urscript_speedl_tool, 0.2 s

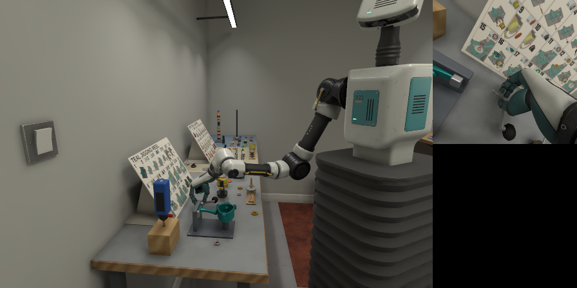R -82 465 986, -4 100 0, -98 -4 20, 10, tips 15 34 124, 23 60 125, 6 57 125, -10 43 56, -22 42 51. Base. Camera 1300, 0 21 98, 100 2 0

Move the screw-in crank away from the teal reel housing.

speedl(in_tool([0.007, 0.025, 0.008, 0.01, 0.01, -0.53]), a=5)
rq_move(255)
set_thumb([0.000, 0.000, 0.000])
set_index([0.000, 0.000, 0.000])
set_middle([0.000, 0.000, 0.000])
set_ring([0.000, 0.000, 0.000])
set_little([0.000, 0.000, 0.000])
set_base([0.000, 0.000, 0.00])
